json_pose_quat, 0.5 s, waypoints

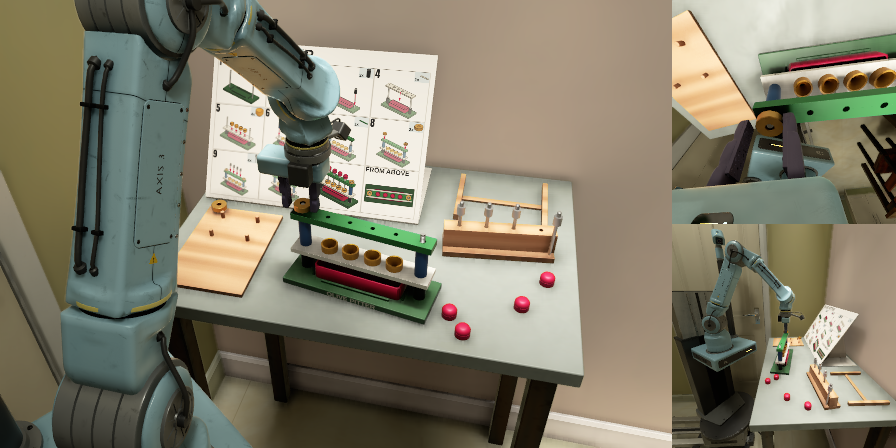R 461 186 148, 0 0 -100, 49 -87 0, 36. Base. Camera -27 -457 736, 50 60 -62, 75 -66 -3
{"arm": {"position": [0.461, 0.186, 0.148], "rotation": [0.000, 0.968, 0.252, -0.001], "gripper": 0.036}, "base": [0.000, 0.000, 0.000]}

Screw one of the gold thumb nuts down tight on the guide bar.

{"arm": {"position": [0.470, 0.198, 0.148], "rotation": [0.001, 0.735, 0.678, -0.001], "gripper": 0.035}}
